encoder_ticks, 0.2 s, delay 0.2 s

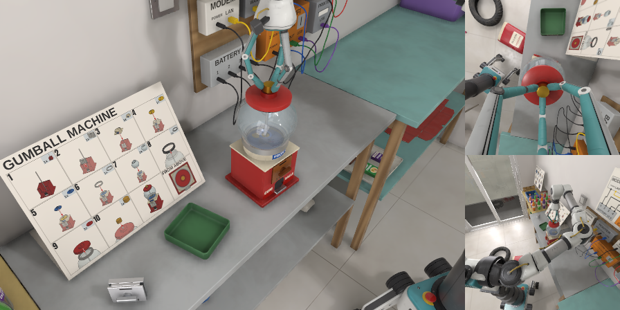R joints 108 58 -93 76 -85 103 -81, 569 -377 315, 0 0 -100, 17 -99 0, 21, tips 0 -16 198, 16 9 198, -14 8 198. Torso joints 377. Base. Camera 910 318 802, -25 -69 -68, -94 34 0
3273,2712,991,2915,1085,3216,1122,21,0,-16,198,16,9,198,-14,8,198,377,0,0,2048

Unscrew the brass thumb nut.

3277,2711,988,2912,1087,3214,502,34,0,15,185,-23,-16,177,25,-11,177,375,0,0,2048
